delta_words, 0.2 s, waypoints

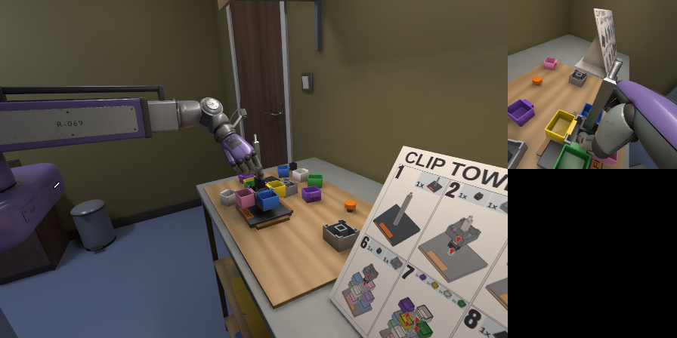R -12 260 667, 36 92 14, 37 0 -93, 14, tips 15 23 122, 16 72 123, 7 33 72, -8 29 67, -17 31 58. Base. Camera 395, -3 34 94, 100 10 0

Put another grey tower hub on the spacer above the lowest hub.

R left 15 up 16 away 9 cw 1 open 17t500489500i500514501m500502508r499502507l499501510 B500500500
